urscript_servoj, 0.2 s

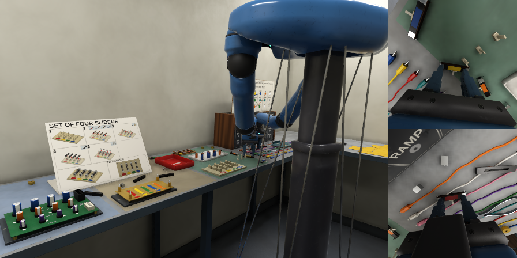R joints 9 37 57 0 -93 -8, 640 -306 21, 1 0 -100, -3 -100 0, 41. L joints -41 35 62 0 -96 9, 498 -148 21, 0 -1 -100, 53 85 -1, 44. Torso joints 708. Base. Camera -761 765 408, 91 -38 -15, -38 -92 2
servoj([0.1602, 0.6510, 0.9883, -0.0018, -1.6296, -0.1313]) # right
rq_move(144) # right
servoj([-0.7121, 0.6036, 1.0756, 0.0056, -1.6741, 0.1490]) # left
rq_move(137) # left
set_torso([0.708])
set_base([0.000, 0.000, 0.0000])

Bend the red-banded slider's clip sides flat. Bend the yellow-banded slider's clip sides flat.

servoj([0.1621, 0.6723, 0.9056, -0.0021, -1.5866, -0.1323]) # right
rq_move(142) # right
servoj([-0.7084, 0.6109, 1.0190, 0.0063, -1.6335, 0.1462]) # left
rq_move(134) # left
set_torso([0.707])
set_base([0.000, 0.000, 0.0002])
